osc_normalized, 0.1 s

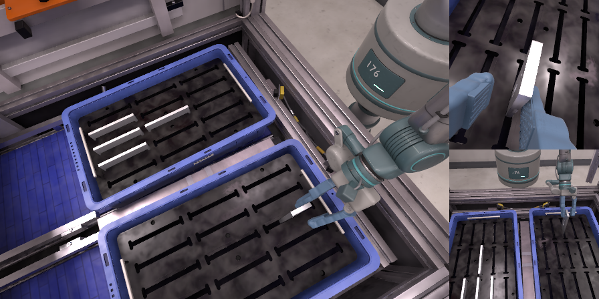R 604 237 901, 64 -1 -76, -1 -100 0, 33. Camera 794 254 1460, -14 -38 -91, -90 44 -4

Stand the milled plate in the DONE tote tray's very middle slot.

[0.000, 0.000, 0.000, 0.000, 0.000, 0.000, 1.00]
